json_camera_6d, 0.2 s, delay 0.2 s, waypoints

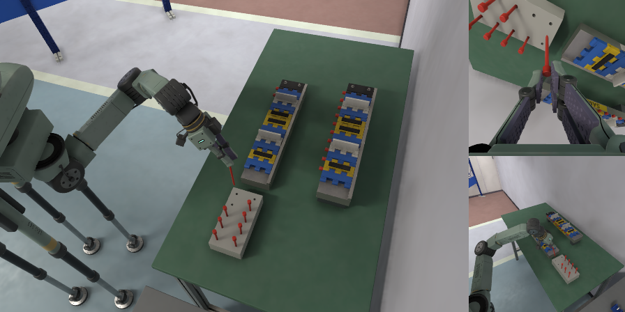R -18 8 1016, 55 62 56, 3 -68 73, 10. Base. Camera 1035, -9 -58 -81
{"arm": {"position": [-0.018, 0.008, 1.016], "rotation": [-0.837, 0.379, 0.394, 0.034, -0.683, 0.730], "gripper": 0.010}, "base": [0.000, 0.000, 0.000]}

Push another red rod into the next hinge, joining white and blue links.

{"arm": {"position": [-0.013, -0.031, 1.053], "rotation": [-0.762, 0.630, 0.151, -0.223, -0.473, 0.852], "gripper": 0.008}, "base": [0.000, 0.000, 0.000]}
